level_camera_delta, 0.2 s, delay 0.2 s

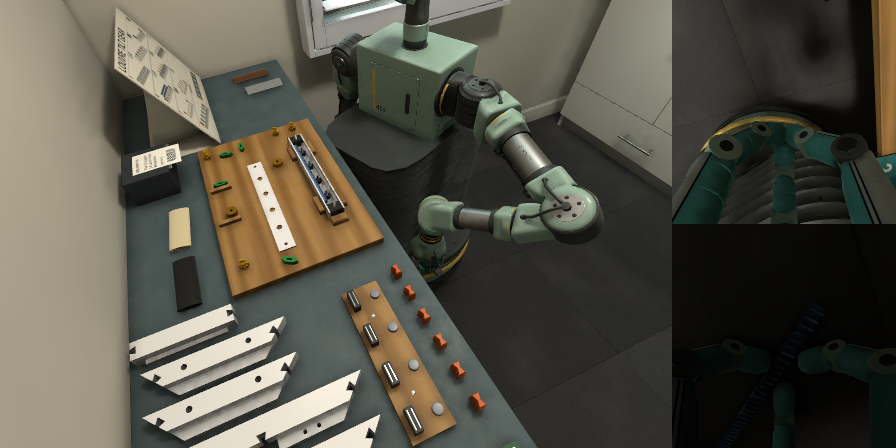R -144 1366 1204, 0 100 0, -60 0 -80, 26, tips 0 -21 133, 18 11 133, -18 11 133. L 184 904 572, 0 100 0, -81 0 -58, 0, tips 0 9 147, 7 -2 146, -6 -3 147. Base. Camera 1368, -6 77 64, 100 8 0

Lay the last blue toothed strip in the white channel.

R500503501500500500501t500500500i500500500m499500500 L500500500t500496498i495503497m504503497 B500500500
